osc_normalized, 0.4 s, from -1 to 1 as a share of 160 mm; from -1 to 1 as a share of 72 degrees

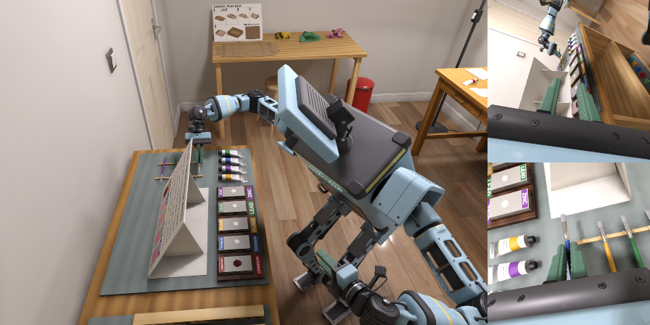R 441 -488 81, 33 58 -75, 87 -49 0, 8. L 417 231 192, -13 -97 -21, -12 22 -97, 28. Base. Camera 887 565 972, -42 -65 -63, -83 55 -1

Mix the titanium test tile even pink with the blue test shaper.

[-0.229, 0.402, 0.131, -0.209, 0.119, 0.000, 0.91, 0.000, 0.000, 0.000, 0.000, 0.000, 0.000, 0.49, 0.000, 0.000, 0.000]
